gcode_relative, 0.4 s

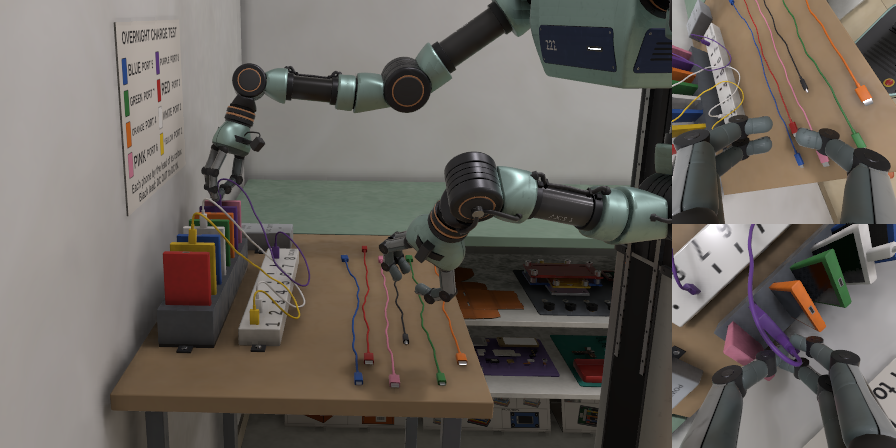R 695 -344 1041, 32 18 -93, 72 59 36, 0, tips 0 -4 143, 12 14 148, -12 -1 144. L 446 124 998, 14 -61 -78, -61 57 -55, 22, tips 0 20 129, 12 -19 131, -12 -19 130. Base. Camera 812 1148 1398, -23 -93 -27, -97 23 1

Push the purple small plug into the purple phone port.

T1 G91 G1 X0.0 Y0.0 Z0.0 A0.0 B0.0 C0.0 S15.9
T1 M100 (thumb) 0.0 -12.5 1.9
T1 M100 (index) 0.0 8.6 -1.5
T1 M100 (middle) 0.0 16.9 2.7
